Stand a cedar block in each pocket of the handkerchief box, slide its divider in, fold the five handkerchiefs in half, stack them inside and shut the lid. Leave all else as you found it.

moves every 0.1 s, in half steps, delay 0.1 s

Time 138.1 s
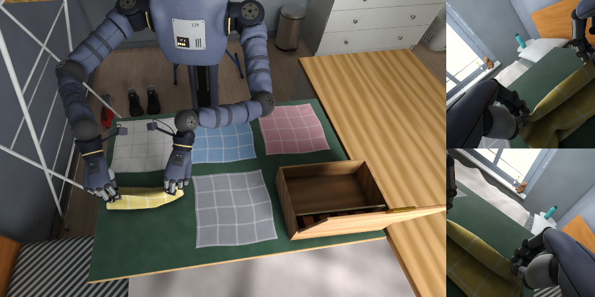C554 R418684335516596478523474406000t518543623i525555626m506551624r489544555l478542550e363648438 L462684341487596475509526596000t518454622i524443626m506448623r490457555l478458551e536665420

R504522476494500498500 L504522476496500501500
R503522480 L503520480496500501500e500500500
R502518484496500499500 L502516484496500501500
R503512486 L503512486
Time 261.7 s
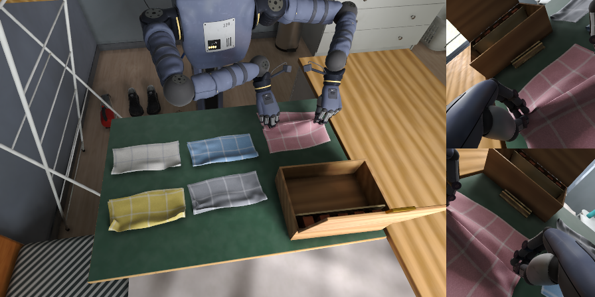C554 R548687417511599500527497404000t515546623i524553625m506553625r490540563l479539557e468631398 L594687422490599497497503600000t516456622i524443625m506444624r490457556l478458551e627635523

R503502499t500475502i501518500m500522501r500500502
R503502499t500480500i499515499
R504504501r500500501l500500501
R504506501i499504500
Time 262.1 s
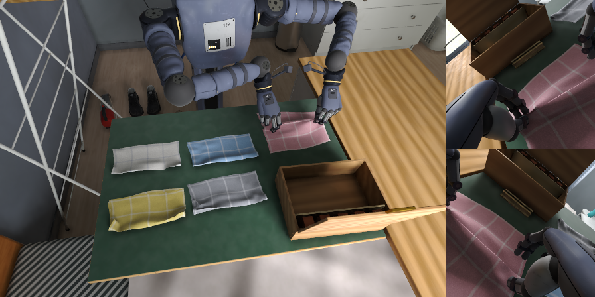C554 R549688417510599501527498404041t515520625i524574625m506576625r490540565l479539559e468631398 L594687422490599497497503600000t516457622i523443624m506444624r490457556l478458551e627635523

R502510501
R500514500
R502516501
R502516501
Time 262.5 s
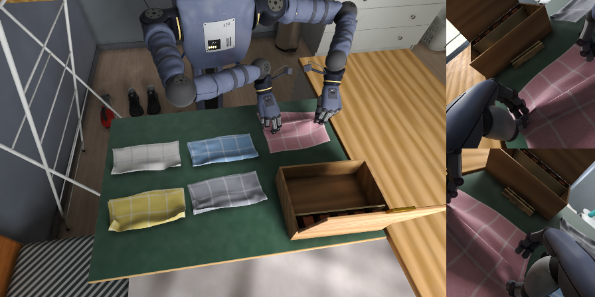C554 R549690417510599501527498404045t515517624i524577625m506577625r490540566l479539560e469632398 L594687422490599497497503600000t516457622i523443624m506444624r490457556l478458551e627635523

R500516500
R500514500
R500512500
R500510500
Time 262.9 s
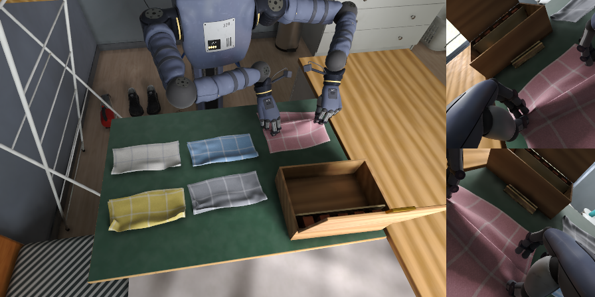C554 R549693417510599501527498404046t515517624i524577625m506577625r490540566l479539560e469634399 L594687422490599497497503600000t516457622i523443624m506444624r490457556l478458551e627635523

R498510499
R498508499
R500506500
R500504500
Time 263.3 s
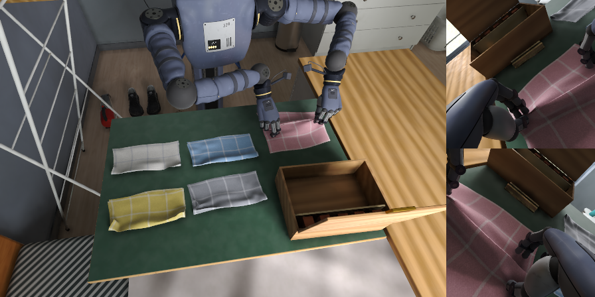C554 R549695417510599501527498404045t515516624i524577625m506577625r490540566l479539560e469635399 L594687422490599497497503600000t516457622i523443624m506444624r490457556l478458551e627635523

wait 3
Rm500501500
Rt500505500i500498500m500499500
Rt501513498i499494499m500495499r500500498l500501498
Rt501520497i499491499m500491499r500500497l501500497
Rt502520496i499491499m500490498
